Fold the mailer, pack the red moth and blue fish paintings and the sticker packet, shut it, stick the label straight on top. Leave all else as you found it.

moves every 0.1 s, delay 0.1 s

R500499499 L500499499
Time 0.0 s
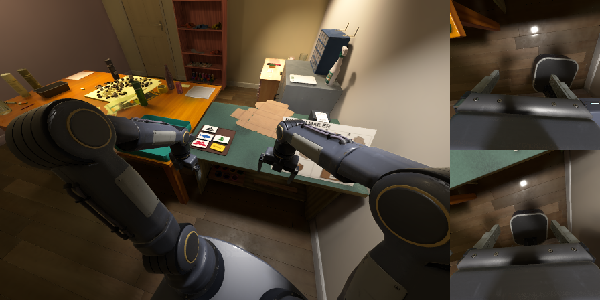C546 R551630339500600500589500454110e560541267 L459646353500600500589500454110e442538295 E527546

R500497499 L500496499
R500490499e500491500 L500490499e500491500
R501481498e500482500 L501482499e500482501
R501475499e500477499 L501475499e500477499
R500475499e501479499 L500474498e500479498
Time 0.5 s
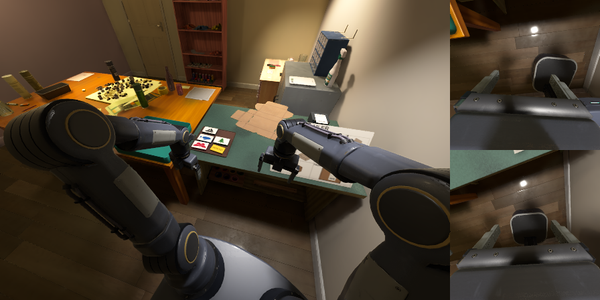C546 R551629339500600500589500454110e560542267 L459646353500600500589500454110e442539295 E527546

R500476499e501479500 L500476499e500479498
R501479498e500479500 L501479499e500479501
R501480498e500479501 L501480499e500479502
R500484499e499480502 L500484498e500480504
R500491499e499487503 L500491498e500487504
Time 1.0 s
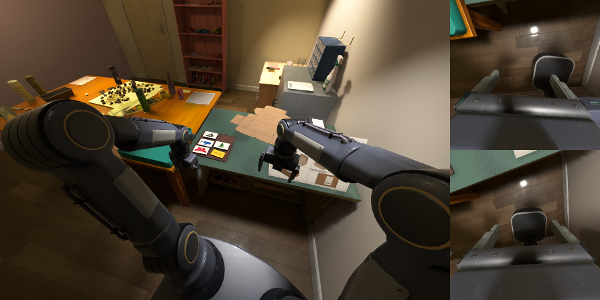C546 R551629339500600500589500454110e560542266 L459645353500600500589500454110e442539294 E527546

hold
hold
hold
hold
hold
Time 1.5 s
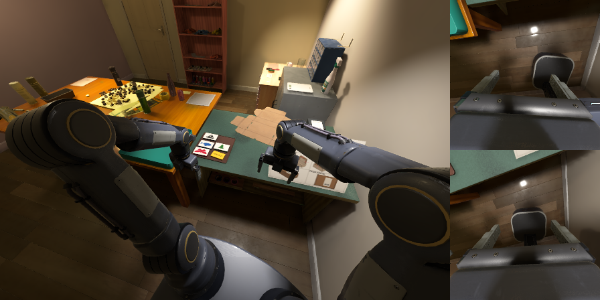C546 R551630339500600500589500454110e560541267 L459646353500600500589500454110e442538295 E527546

B503501501
B510503504
B520506507
B529509510
B537511513
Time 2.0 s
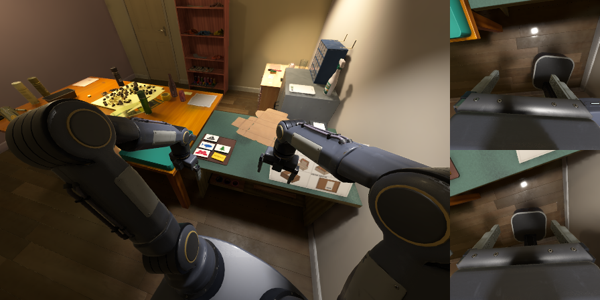C546 R551630339500600500589500454110e560541268 L459646354500600500589500454110e442538296 E527546

B543513516
B550516519
B555518521
R500500500 B559519522
B562520523
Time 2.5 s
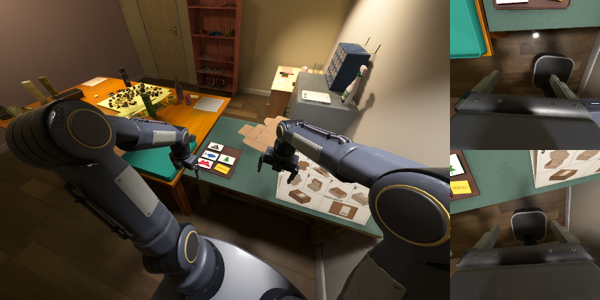C546 R551630339500600500589500454110e560541267 L459646353500600500589500454110e442538295 E527546

B565521523
B565521524
R500499498 B567521525
B565521524
B561519522
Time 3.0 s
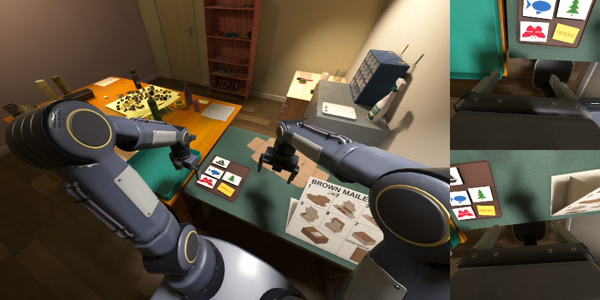C546 R551630339500600500589500454110e560541263 L459646353500600500589500454110e441538292 E527546

B557518521
B553517520
B546515517
B540513515
B533510512
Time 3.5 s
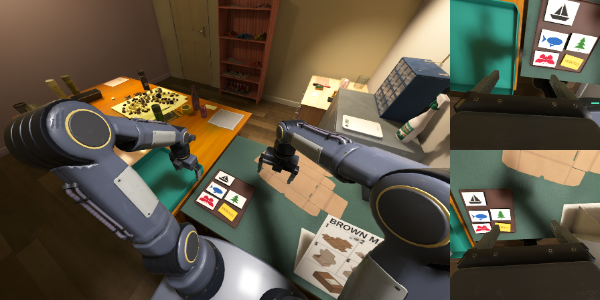C546 R551630338500600500589500454110e560541264 L458646353500600500589500454110e441538292 E527546

B524507509
B516505506
B508503503
hold
hold
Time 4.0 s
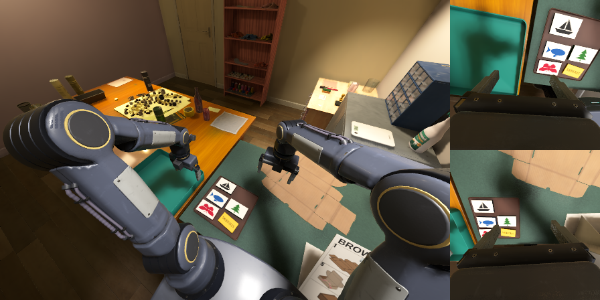C546 R551630338500600500589500454110e560541266 L459646353500600500589500454110e442538294 E527546

hold
hold
hold
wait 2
E495500
E474501
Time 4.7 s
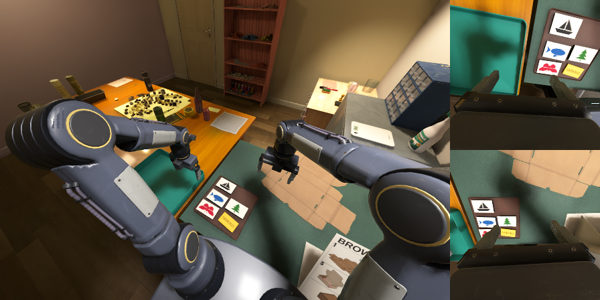C546 R551630339500600500589500454110e560541267 L459646353500600500589500454110e442538295 E527546

E443503
E413505
E396506
E400506
E423504
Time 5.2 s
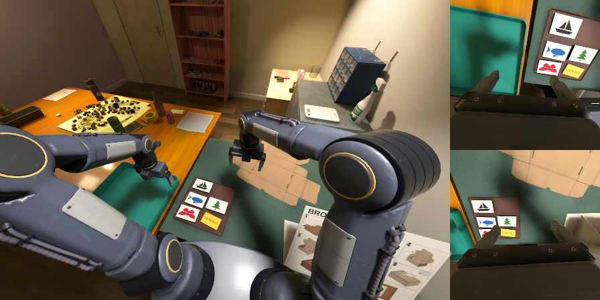C547 R516630349500600500599500483110e547541284 L424646335500600500599500483110e425538274 E509547

hold
hold
hold
hold
hold
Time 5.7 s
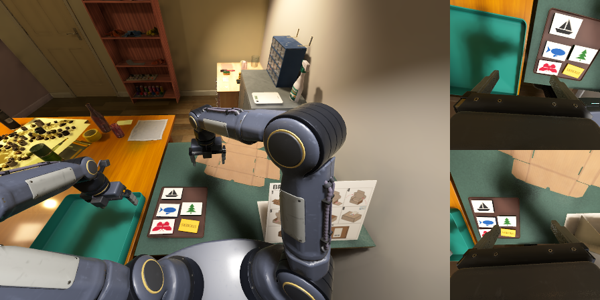C548 R484630349500600500600500510110e531541294 L399646311500600500600500510110e417537253 E494548

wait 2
R514512512500502500500 L520506510500508500460
R527524524500505500500 L538512520500516500460
R534529530500506500500 L546514525500519500460
R532528528500505500500 L545513524500519500500
R532528528500505500500 L546514523500519500500
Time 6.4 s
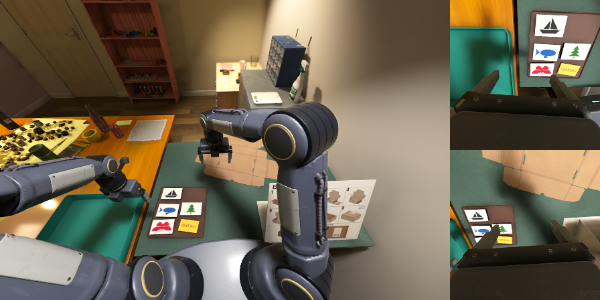C548 R493638357500600499600500504110e532543300 L412650318500600500600500491110e415539260 E494548

R531528528501506500500 L544514523501519500460
R532528528501506500500 L545514524501519500460
R532528528500506500500 L546514524501519500460
R532529529500505501500 L546514524500519499460
R532529529501505500500 L545514524500519499460
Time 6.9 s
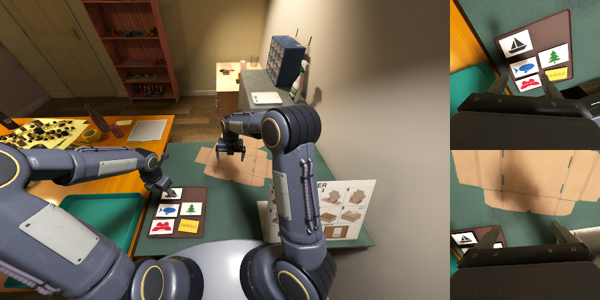C548 R511656375500600499600500493110e536554316 L438659332500600500588500453057e417545284 E494548

R532529529501506500500 L545514524500519500460
R531528528501506500500 L544514523501519500465
R531528528501505500500 L544514523501519500500
R531528528500505500500 L545514524501519500500
R532528528500506500500 L545514525500519500500
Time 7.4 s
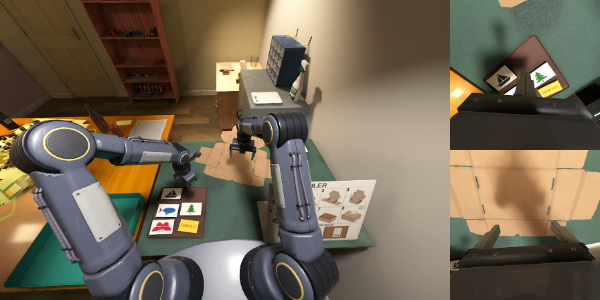C548 R529672391500600500599500483110e541569329 L463667345500600500566500425000e427555304 E494548

R530528528501505500500 L544514524500519500500
R527529524501505500500 L544514523500519499500
R522529519501504500500 L543514523501519499500
R513528511 L540517522501520500500
R504525503 L535521519501522500500
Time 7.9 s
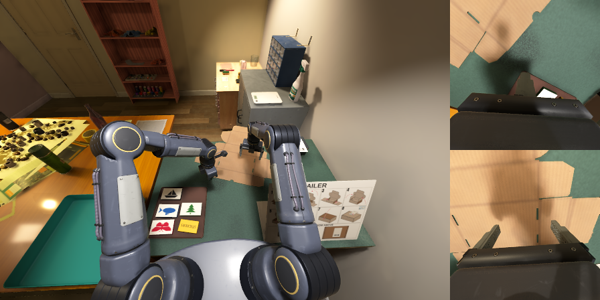C548 R542686403500600500597500475110e546585337 L484675357500600499538500408000e438567316 E494548

R499519500 L521527512500524500500e512533519
R499514499 L508530505500524499500
L501520501501515499500
R500506499 L500507501
hold
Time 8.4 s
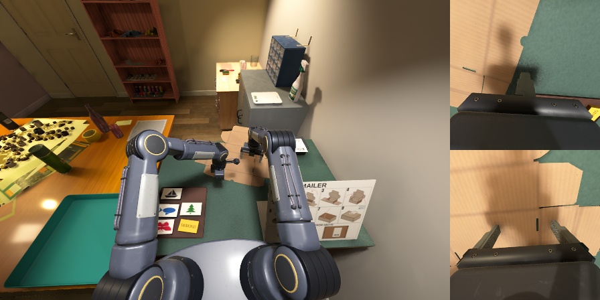C548 R543694404500600500597500474110e546591339 L495688364500600500500500400000e445581326 E494548

L499500500500500500500
hold
L500499499
hold
L500499499
hold
L500498499
hold
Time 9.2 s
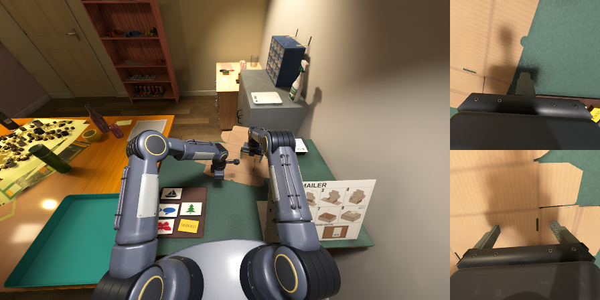C548 R543694405500600500597500474110e546591340 L494688364500600500500500400000e445581326 E494548

L500499499
hold
hold
L499513502
R500507499500500499500 L499524504500499500500
L500520504
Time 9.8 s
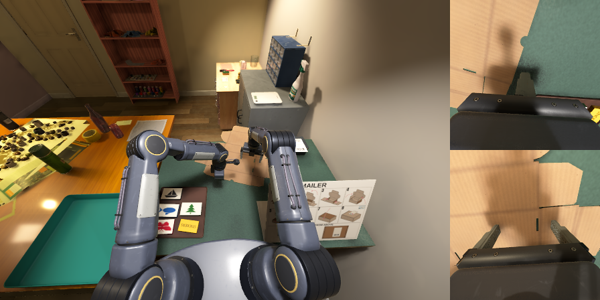C548 R543694405500600500597500474110e546592340 L494691365500600500500500400000e446585327 E494548

R500508499500500498500 L501509505
L502503506
L502500507
L502499505
L501497503
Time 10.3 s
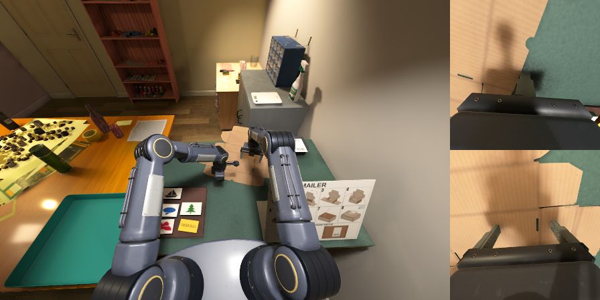C548 R543694405500600500597500474110e546592340 L495695367500600500501500400000e447588329 E494548

L501493504
L501488505
L503482507
L504478509
L505476512
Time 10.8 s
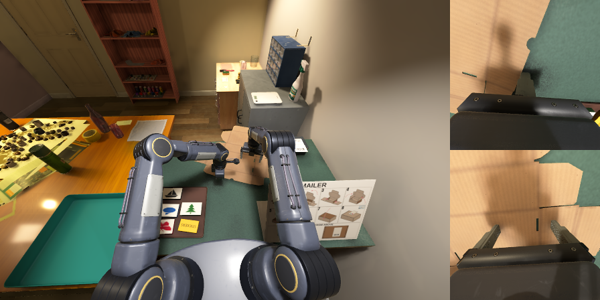C548 R543694405500600501597500474110e546592340 L495691368499600499501499400000e447586328 E494548

R500508497 L506477515
L507479518
L508482520
L508486522
L508490523
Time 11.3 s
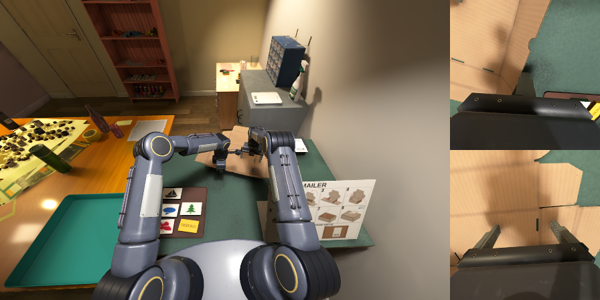C548 R543694405500600501596500473110e546592340 L497680376499600499501499400000e449585328 E494548

L509494526
L509499529
L509504530
L509509529
L508515526
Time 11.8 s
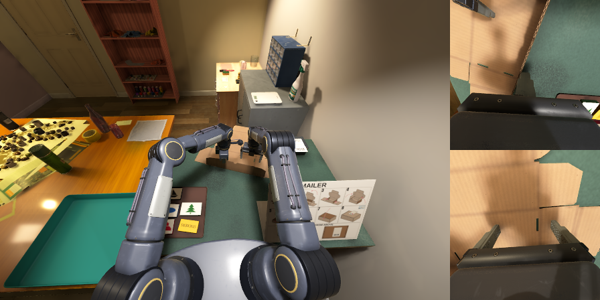C548 R543694405500600501596500473110e546592340 L500678389500600499501499400000e456593330 E494548

L506518521
L503514512
L501506504
hold
L500503501
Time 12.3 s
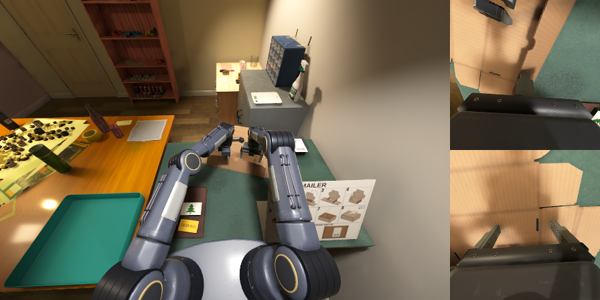C548 R543694405500600501596500473110e546592340 L503683398500600500501500400000e466607331 E494548

hold
hold
hold
hold
hold
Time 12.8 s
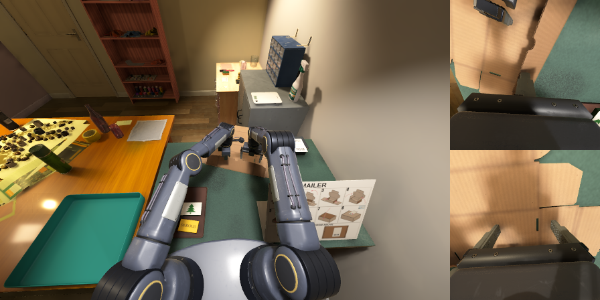C548 R543694405500600501596500473110e546592340 L503684398500600500501500400000e467608331 E494548

L500500498
L497493489
L494486479500501500500
L492486471500502500500
L492490469500504500500e471468495
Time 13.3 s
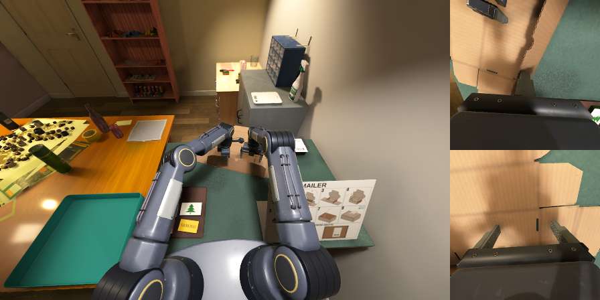C548 R543694405500600501596500473110e546592340 L501680392500600500500500400000e458595330 E494548

L493495473499509500500
L494497479499515500540
L496494485500516500540
L498489492500514500540
L502489506500508500540
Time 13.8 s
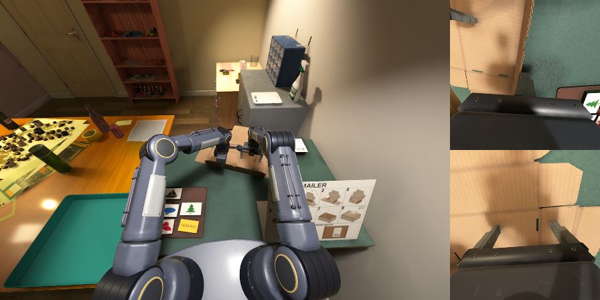C548 R543694405500600501596500473110e546592340 L498677381500600500478500402012e449586328 E494548

R500507497 L505493517500503500531
R500500497 L505505516
R500494497 L502516509
R500492497 L501520504
R500494498500500499500 L501518502
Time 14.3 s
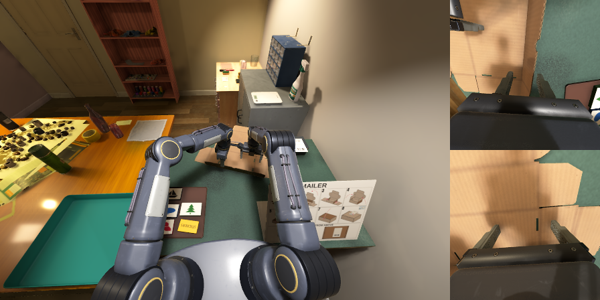C548 R543693404501600500597499474110e545590338 L500679386500600500474500404050e454593329 E494548

L500512501
hold
L499500499
L500499499500500500497
hold
hold
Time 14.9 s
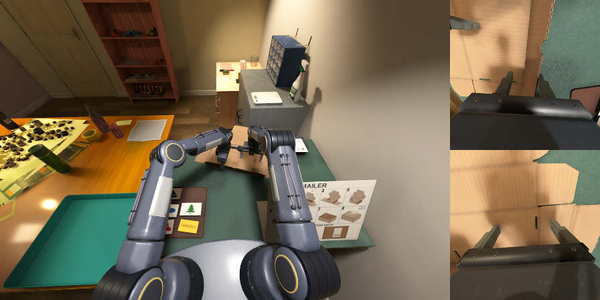C548 R543693404502600500596498474110e545590339 L500683387500600500474500404050e455596330 E494548

hold
L499500499500500500497
L499500499500500500497
L499500499500500500497
L499499499500500500497
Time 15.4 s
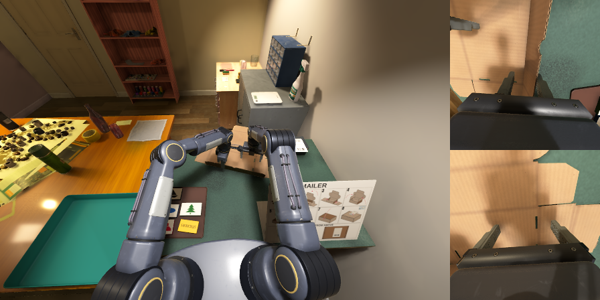C548 R543693404502600500597498474110e545590339 L500683387500600500473500404044e455596330 E494548

L499499499500500500497
L500499499500500500497
L500499499501500500497
L500500499501500500497
L499500499500500500497
